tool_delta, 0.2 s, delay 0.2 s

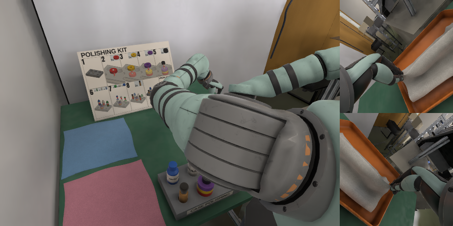R 287 462 545, 0 100 0, 90 1 45, 0, tips 13 39 105, 18 45 106, 4 33 103. L 198 461 745, 0 100 0, -91 0 -41, 0, tips 12 -31 104, 18 -40 105, 5 -41 105. Base. Camera 532, 0 58 82, 100 0 0

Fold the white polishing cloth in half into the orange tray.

R500511525500500500500t502523490i498483493m501498499 L499489525500500500500t503479492i497514493m499506497 B500500500
